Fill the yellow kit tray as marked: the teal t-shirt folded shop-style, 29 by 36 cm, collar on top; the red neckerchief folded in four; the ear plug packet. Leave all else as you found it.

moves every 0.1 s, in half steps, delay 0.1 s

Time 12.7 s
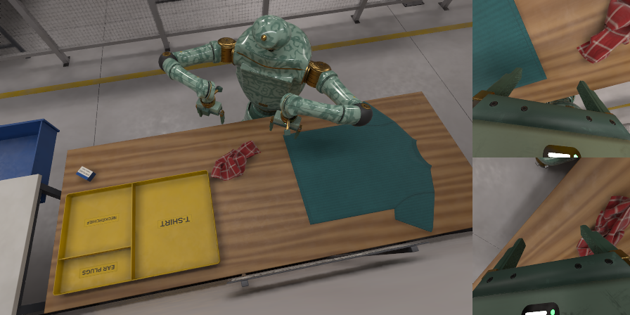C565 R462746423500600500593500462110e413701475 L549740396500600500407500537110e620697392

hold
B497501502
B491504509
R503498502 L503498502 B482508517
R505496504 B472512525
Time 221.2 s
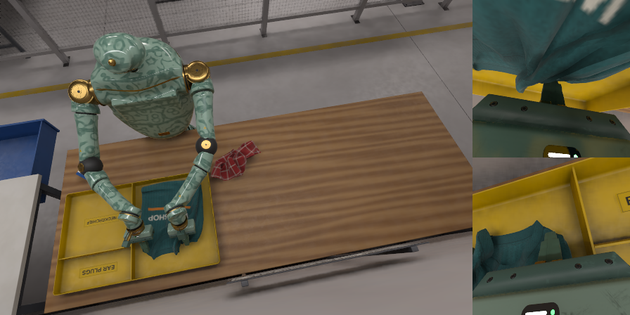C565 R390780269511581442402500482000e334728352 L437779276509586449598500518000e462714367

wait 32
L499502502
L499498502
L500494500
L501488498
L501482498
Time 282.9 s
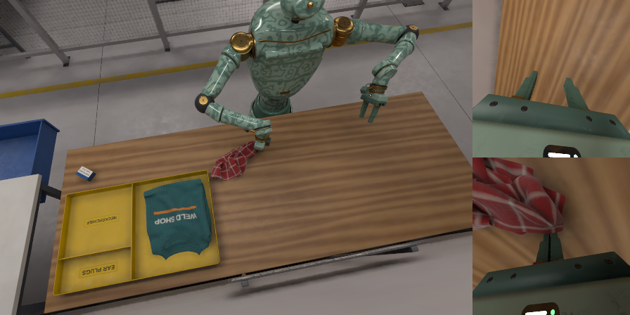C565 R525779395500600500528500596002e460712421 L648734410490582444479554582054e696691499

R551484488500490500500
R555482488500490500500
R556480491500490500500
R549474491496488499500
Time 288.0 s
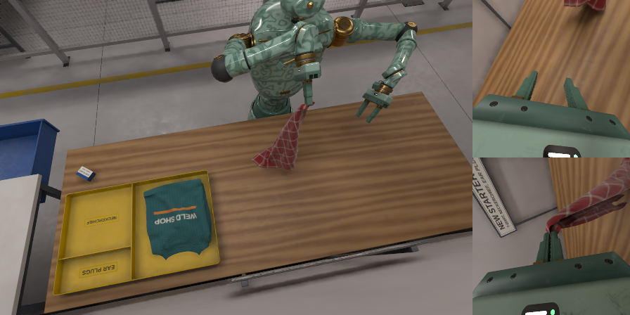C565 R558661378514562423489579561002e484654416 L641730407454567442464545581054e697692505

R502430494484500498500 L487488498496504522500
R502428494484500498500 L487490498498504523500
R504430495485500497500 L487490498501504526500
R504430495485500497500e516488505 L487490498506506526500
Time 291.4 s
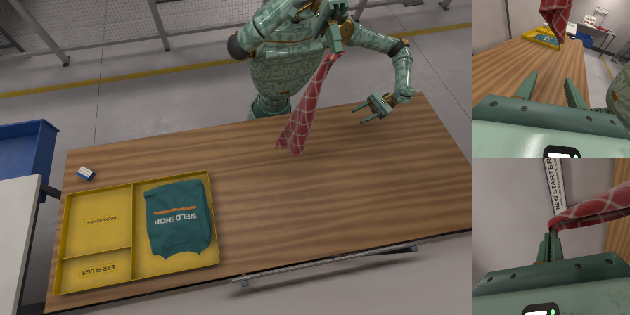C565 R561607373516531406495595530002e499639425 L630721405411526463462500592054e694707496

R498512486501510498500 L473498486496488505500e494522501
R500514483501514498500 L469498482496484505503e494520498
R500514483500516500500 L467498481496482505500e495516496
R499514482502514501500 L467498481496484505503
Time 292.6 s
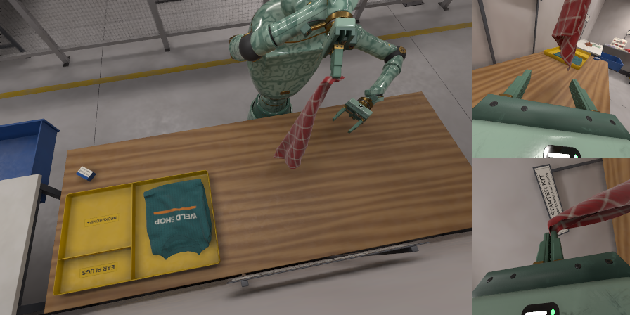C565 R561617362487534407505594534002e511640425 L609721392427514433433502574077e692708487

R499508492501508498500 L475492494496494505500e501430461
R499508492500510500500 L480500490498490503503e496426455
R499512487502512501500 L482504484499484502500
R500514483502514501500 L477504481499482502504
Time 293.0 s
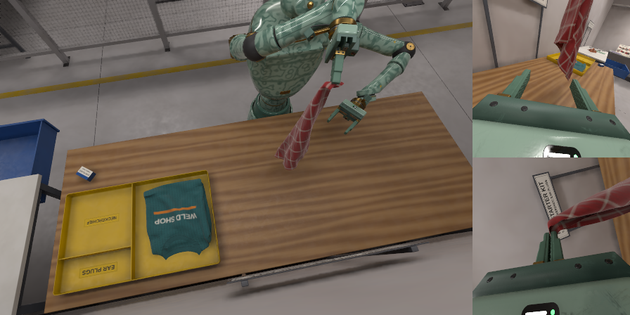C565 R560620359480535409508594534002e515641425 L604720390431509428428501569080e691694477

R500514483501514498500 L470502480498482503500
R499516484501514498500 L469500482498484503503
R499516484500514500500 L469500482498484503500
R499512487500514500500 L472500484496486505500
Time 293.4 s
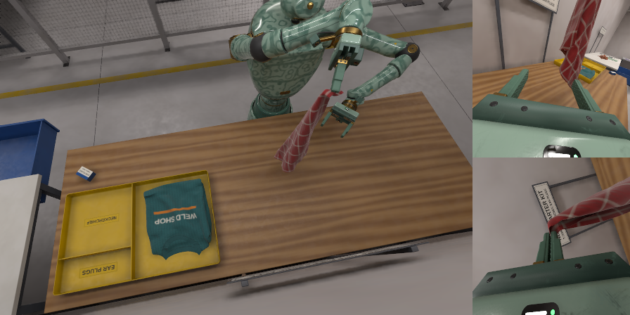C565 R560623355470537412512593535002e521642426 L597720386441506419419501559087e685691466

R500510490500510500500 L478500489498488503500
R501506496500506500500 L486498495499492502500
hold
R499498502
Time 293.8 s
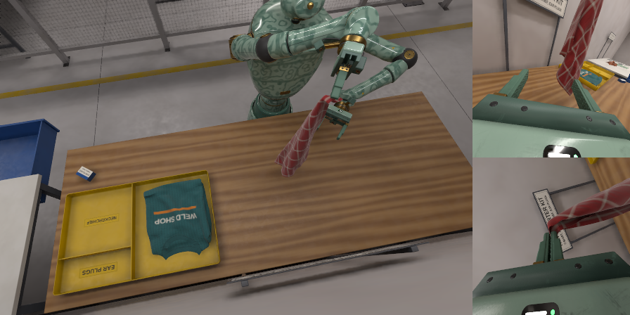C565 R561626353464537414514593534002e525643427 L593720383447504415415500553087e682691461

hold
hold
hold
hold
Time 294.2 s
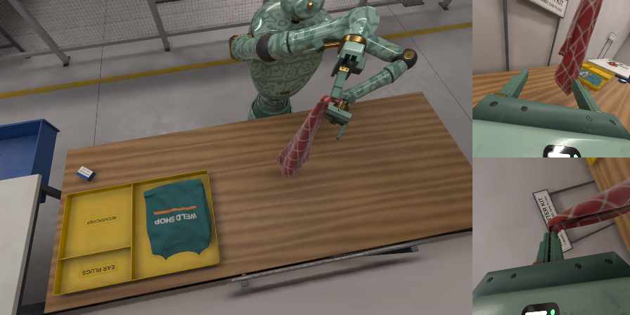C565 R560625353464537414514593534002e525643427 L593720383447504415415500553087e682691461

hold
hold
hold
hold
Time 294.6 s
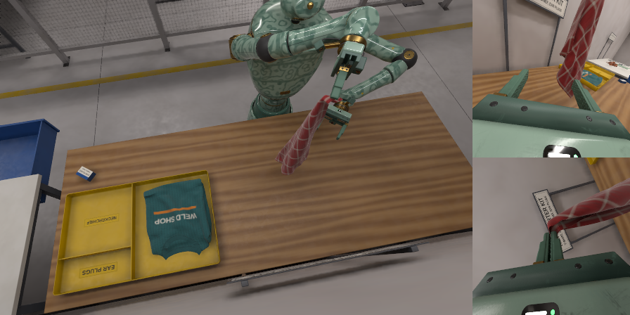C565 R560625353464537414514593534002e525643427 L593720383447504415415500553087e682691461

hold
hold
hold
hold
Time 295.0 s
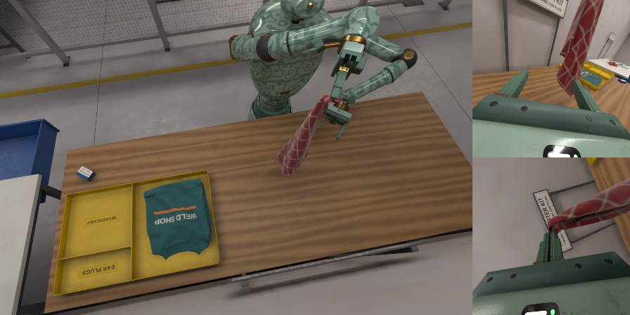C565 R560625353464537414514593534002e525643427 L593720383447504415415500553087e682691461

hold
hold
hold
hold
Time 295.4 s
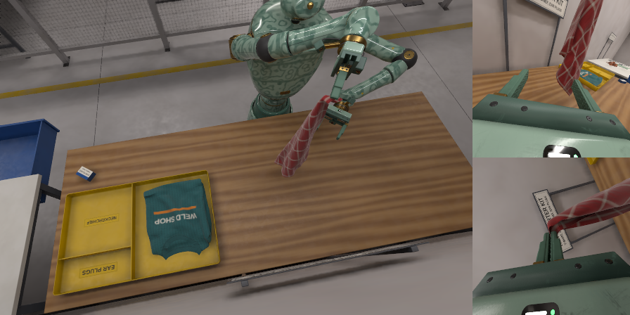C565 R560625353464537414514593534002e525643427 L593720383447504415415500553087e682691461

hold
hold
hold
hold
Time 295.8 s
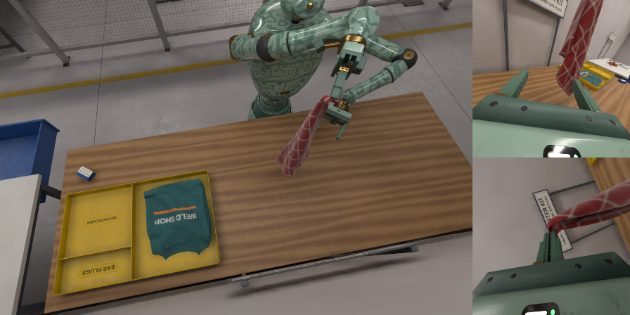C565 R560625353464537414514593534002e525643427 L593720383447504415415500553087e682691461

hold
hold
hold
hold
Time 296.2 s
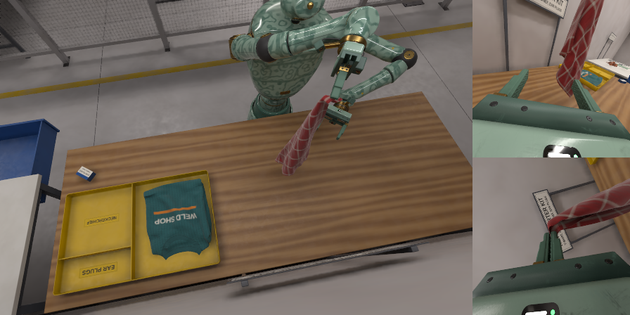C565 R560625353464537414514593534002e525643427 L593720383447504415415500553087e682691461

hold
hold
hold
hold
hold
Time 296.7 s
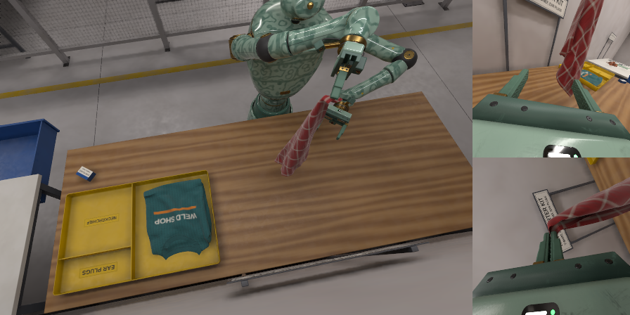C565 R560625353464537414514593534002e525643427 L593720383447504415415500553087e682691461

hold
hold
L490496497500494500497
L480492493500488500489
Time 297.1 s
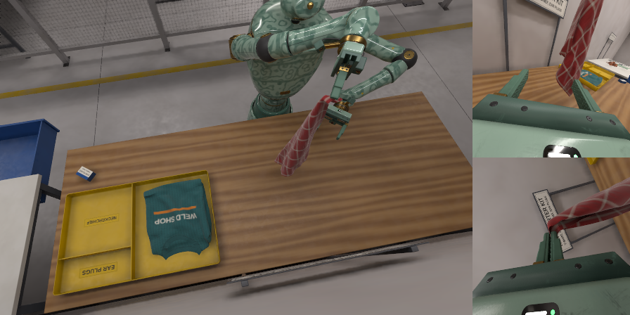C565 R561625353464537414514593534002e525643427 L593720383449504414414500551087e681691460

L473490490500484500500
L468490489500482500481
L465488490500480500500
L465488490500480500473
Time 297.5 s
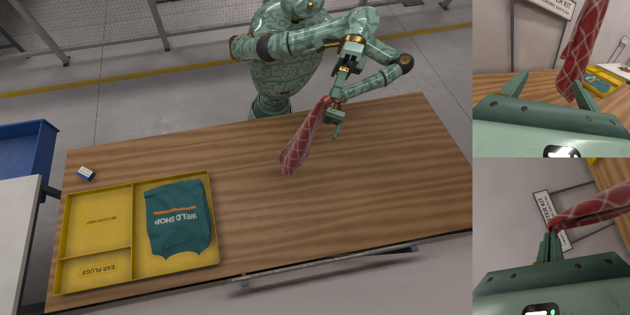C565 R561625353464537414514593534002e525643427 L586718380460503408408500540068e673690450

L465488490500480500500
L465488490501480498492
L465488490501480498500
L467486491498478499492
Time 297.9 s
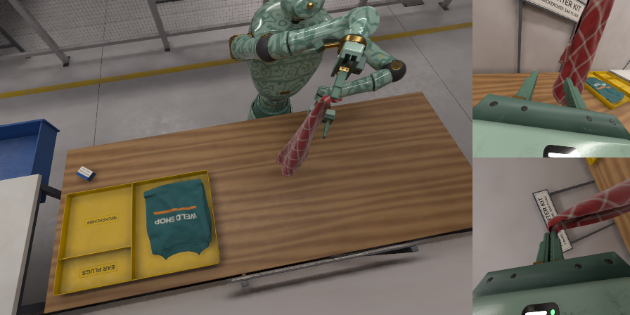C565 R560625353464537414514593534002e525643427 L578715378475504403403500525052e660689440

L467486491498478499500
L468488489500480500497
L473490493500486500500
L482494497500490500500
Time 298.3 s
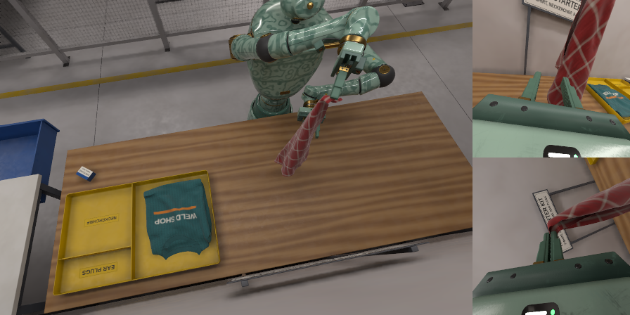C565 R560625353464537414514593534002e525643427 L571713375489503401401500511041e646687433

L493496500
L497498500500498500500
hold
hold
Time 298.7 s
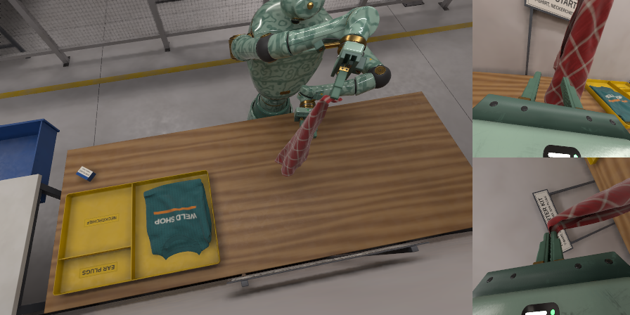C565 R561625353464537414514593534002e525643427 L570712375492504400400500508041e644687432

L499492492
L498484479
L496480468
L497482460
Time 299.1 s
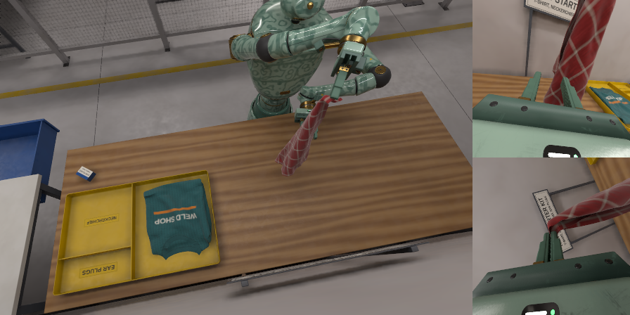C565 R560625353464537414514593534002e525643427 L570710371492504400400500508041e644687432

L496488458e496500499
L496494458e490502497
L495498456e488508496
L495500456
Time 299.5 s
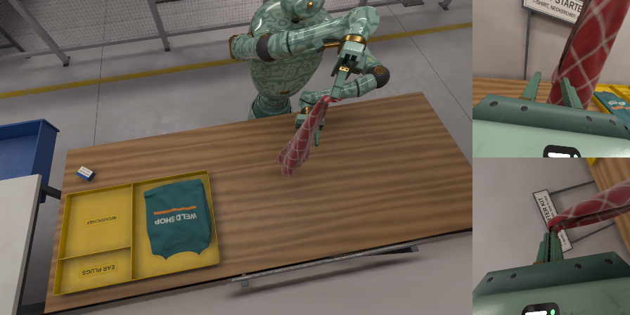C565 R560625353464537414514593534002e525643427 L569708361492504400400500508041e642688432

L498498466
L499498477
L498498489
hold
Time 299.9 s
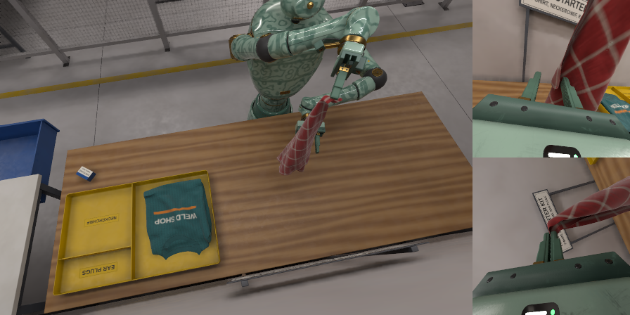C565 R560625353464537414514593534002e525643427 L569708355492504400400500508041e640689431

hold
hold
hold
hold
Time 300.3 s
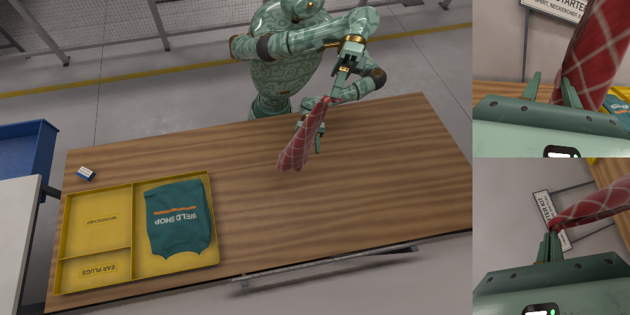C565 R560625353464537414514593534002e525643427 L569708355492504400400500508041e640689431

hold
hold
hold
hold
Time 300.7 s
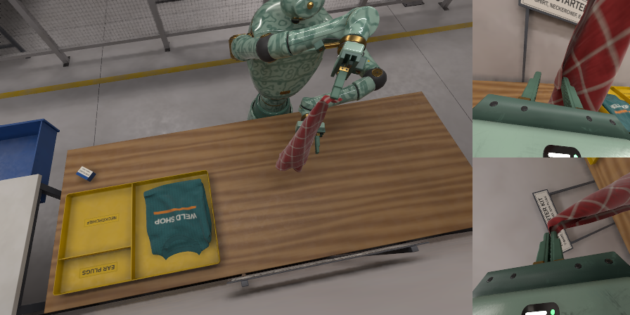C565 R560625353464537414514593534002e525643427 L569708355492504400400500508041e640689431

hold
hold
hold
hold
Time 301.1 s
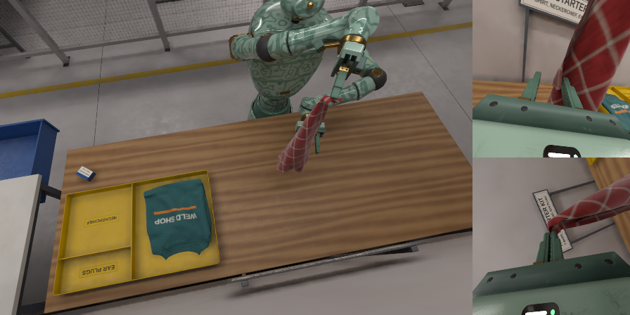C565 R560625353464537414514593534002e525643427 L569708355492504400400500508041e640689431

hold
hold
hold
hold
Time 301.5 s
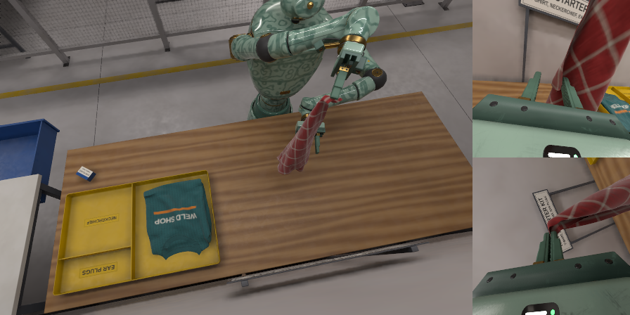C565 R560625353464537414514593534002e525643427 L569708355492504400400500508041e640689431

hold
L492498487
L487500471
L486500465
L487500471
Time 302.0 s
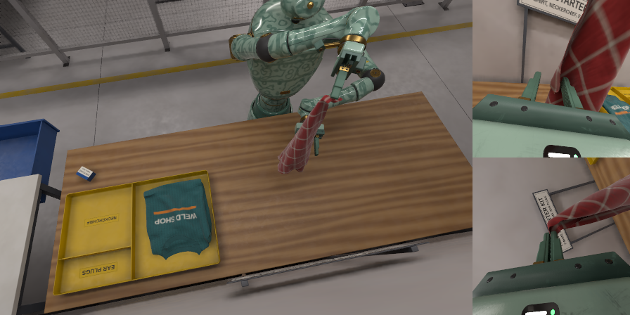C565 R560625353464537414514593534002e525643427 L567709350492504400400501508041e637691430

L492500484
hold
hold
L502498501
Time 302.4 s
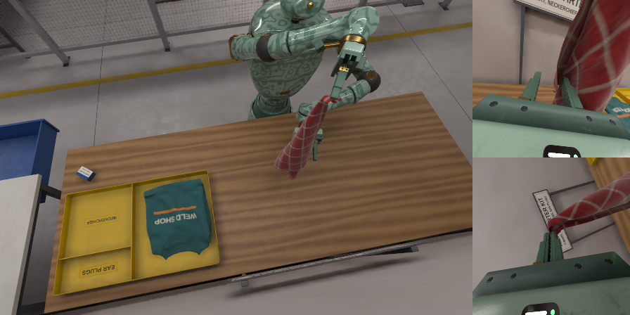C565 R560625353464537414514593534002e525643427 L565709347492504400400501508041e635691430

hold
hold
hold
hold
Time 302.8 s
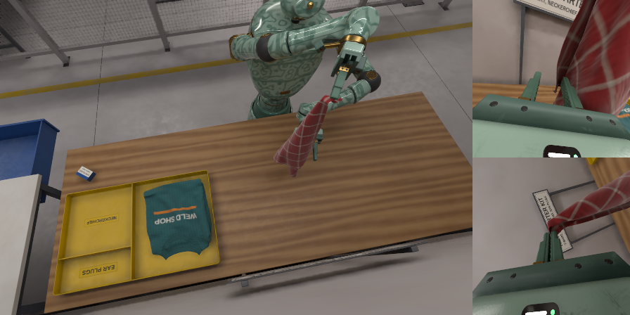C565 R560625353464537414514593534002e525643427 L566709347492504400400501508041e635691430

hold
hold
hold
hold
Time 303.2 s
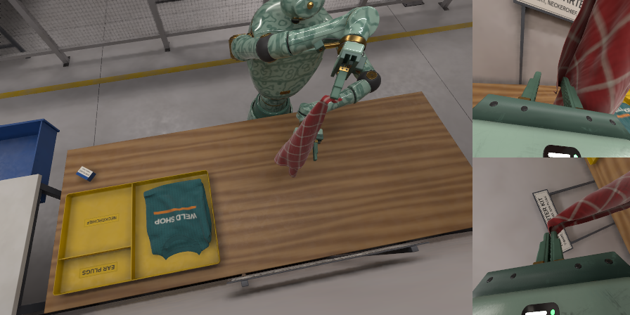C565 R560625353464537414514593534002e525643427 L566709347492504400400501508041e635691430

hold
hold
hold
hold
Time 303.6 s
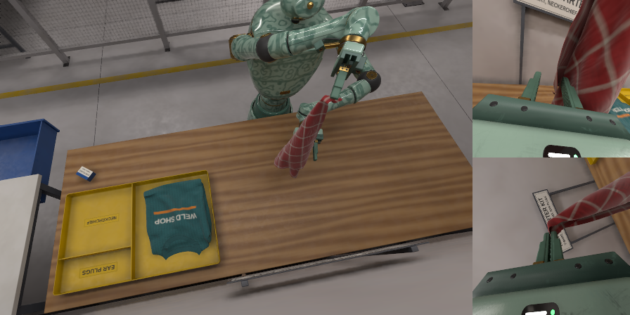C565 R560625353464537414514593534002e525643427 L566709347492504400400501508041e635691430

hold
hold
hold
hold
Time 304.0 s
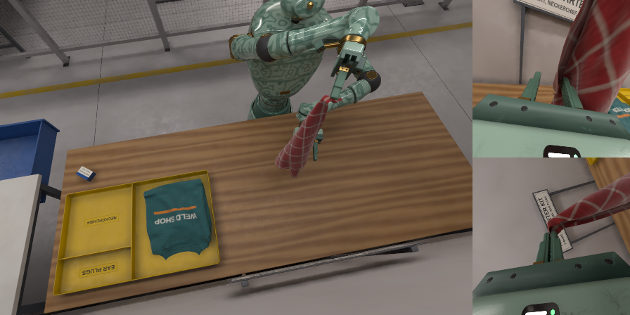C565 R560625353464537414514593534002e525643427 L566709347492504400400501508041e635691430

hold
hold
hold
hold
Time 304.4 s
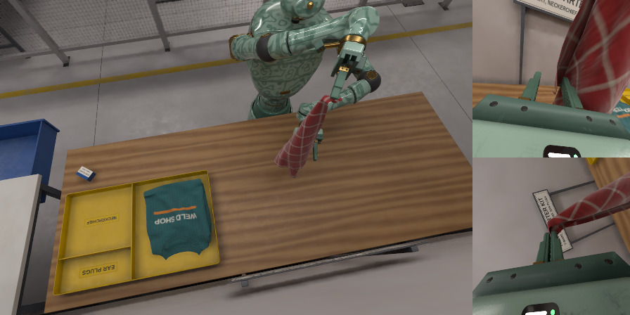C565 R560625353464537414514593534002e525643427 L566709347492504400400501508041e635691430

hold
hold
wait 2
L493498480499500502488
L485498459499500502474
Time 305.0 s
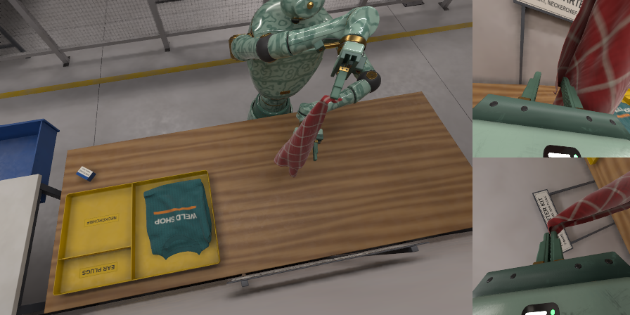C565 R561625353464537414514593534002e525643427 L565708345492503400400500508029e634692430

L484500471
L483500493500500500486
L486498502
L488498503
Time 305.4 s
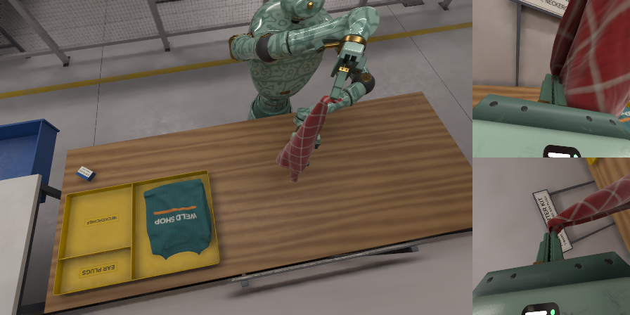C565 R560625353464537414514593534002e525643427 L562709341492503400400500508002e629693429

hold
hold
L499498502
hold
